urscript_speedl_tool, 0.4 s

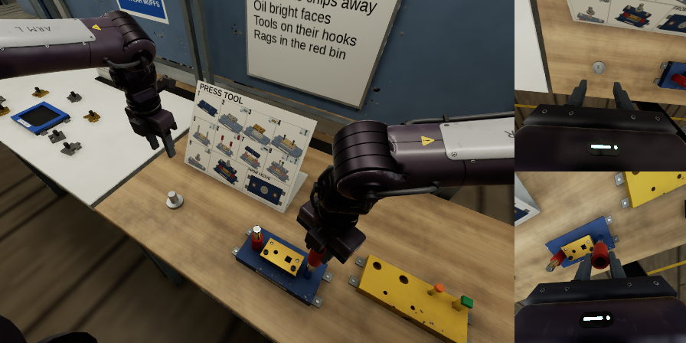R 128 488 212, 0 100 0, 64 0 -77, 31. L -251 445 474, 0 100 0, 86 0 -51, 49. Base. Camera 667, 0 75 66, 100 0 0

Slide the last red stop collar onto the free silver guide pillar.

speedl(in_tool([0.000, -0.001, 0.016, 0.00, 0.00, 0.00]), a=5) # right
rq_move(255) # right
speedl(in_tool([0.001, -0.001, 0.001, 0.00, 0.00, 0.00]), a=5) # left
rq_move(141) # left
set_base([0.000, 0.000, 0.000])
